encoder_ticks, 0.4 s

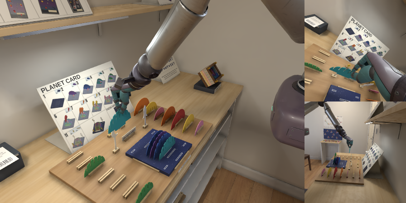R joints -40 59 -32 97 -29 -8 68, 632 126 213, 8 0 -100, 99 -12 8, 0, tips 15 39 124, 17 51 126, 7 44 64, -10 42 58, -22 42 52. Torso joints 887. Base. Camera 151 656 632, 48 -74 -48, -84 -55 1
1596,2718,1680,3146,1715,1957,2818,0,15,39,124,17,51,126,7,44,64,-10,42,58,-22,42,52,887,0,0,2048

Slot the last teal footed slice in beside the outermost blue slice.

1593,2811,1607,3298,1787,1727,2776,0,16,47,121,18,44,123,7,44,64,-11,42,57,-21,42,52,887,0,0,2048
